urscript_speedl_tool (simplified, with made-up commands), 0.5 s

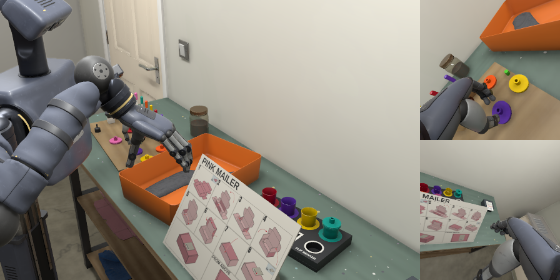R -115 462 835, 0 100 0, 100 0 -1, 96, tips 15 -12 123, 21 106 124, 4 106 125, -13 107 122, -28 104 102. L -323 836 1692, 0 100 0, -98 0 -20, 27, tips 15 -26 125, 24 -68 125, 7 -68 125, -10 -40 66, -21 -39 60. Base. Camera 1783, -1 44 90, 100 2 0

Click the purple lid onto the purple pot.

right: speedl(in_tool([0.000, 0.000, 0.000, 0.00, 0.00, 0.00]), a=5)
right: rq_move(0)
right: set_thumb([0.000, 0.000, 0.000])
right: set_index([0.000, 0.000, 0.000])
right: set_middle([0.000, 0.000, 0.000])
right: set_ring([0.000, 0.000, 0.000])
right: set_little([0.000, 0.000, 0.000])
left: speedl(in_tool([0.001, 0.000, 0.024, 0.00, 0.00, 0.00]), a=5)
left: rq_move(183)
left: set_thumb([0.000, 0.000, 0.000])
left: set_index([0.000, 0.000, 0.000])
left: set_middle([0.000, 0.000, 0.000])
left: set_ring([0.000, 0.000, 0.000])
left: set_little([0.000, 0.000, 0.000])
set_base([0.000, 0.000, 0.000])
